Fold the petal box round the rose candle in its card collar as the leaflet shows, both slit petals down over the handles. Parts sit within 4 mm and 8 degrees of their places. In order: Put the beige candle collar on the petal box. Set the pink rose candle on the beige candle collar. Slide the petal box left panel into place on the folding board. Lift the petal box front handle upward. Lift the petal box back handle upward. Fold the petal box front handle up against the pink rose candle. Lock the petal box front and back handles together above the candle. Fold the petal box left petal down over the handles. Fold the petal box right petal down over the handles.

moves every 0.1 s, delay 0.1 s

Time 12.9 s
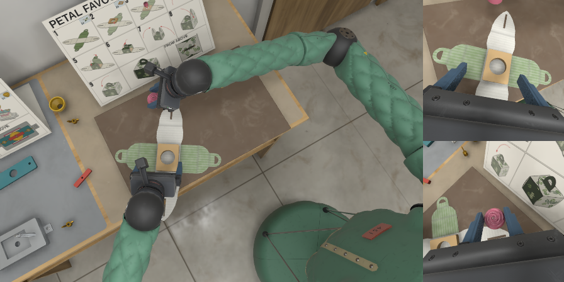C576 R457723332439579504507500600040e600721375 L464727284503576565600500496102e439690128

R524500448500487500500 L486497462513499500500
R524500448500487500500 L490501471509500500500
R524500448499488500500 L493503481505500500500
R523501450499489500500 L497503491
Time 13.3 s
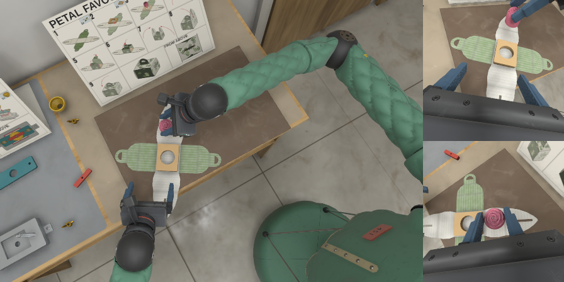C576 R467723310439579494489499599040e601724375 L458727270502565576600500497102e451691104

R521502456499489500500
R514508471500492500500 L501498500
R507513486
R503510496
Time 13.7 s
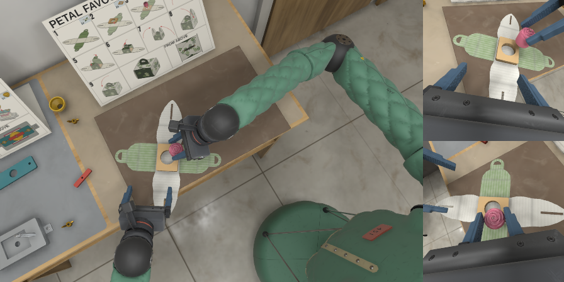C576 R473725296440579486477500597040e600727373 L458728268502564576600500497102e453691100

R502504499
hold
hold
R494498498 L507503504
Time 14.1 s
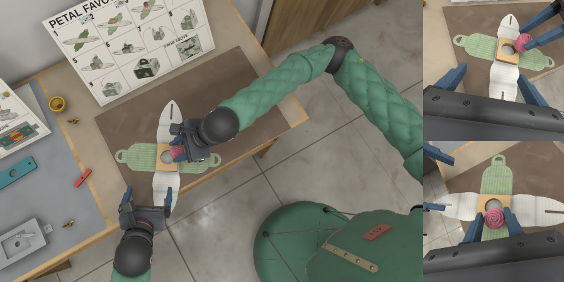C576 R474728294440579485476500597040e601729373 L458728268502564576600500497102e453691100

R486499495 L512509509
R481501494 L518514514
R483504495 L520516516
R490506497 L519515515
